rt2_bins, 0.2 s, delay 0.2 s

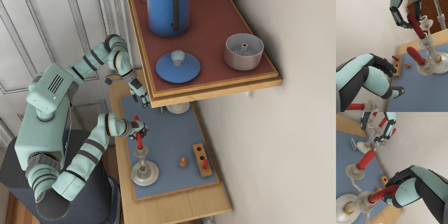R 462 -136 312, 3 0 -100, 82 57 3, 13, tips 13 27 104, 20 52 105, 5 53 105. L 469 38 313, 0 0 -100, -78 63 1, 33, tips 12 -17 104, 20 -62 105, 5 -62 105. Base. Camera 566 -798 1273, 1 63 -78, 100 -5 -3

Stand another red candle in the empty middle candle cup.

0 128 128 123 128 128 128 255 128 128 128 128 128 128 128 128 128 128 128 128 128 128 128 151 128 128 128 128 128 128 128 128 128 128 128 128
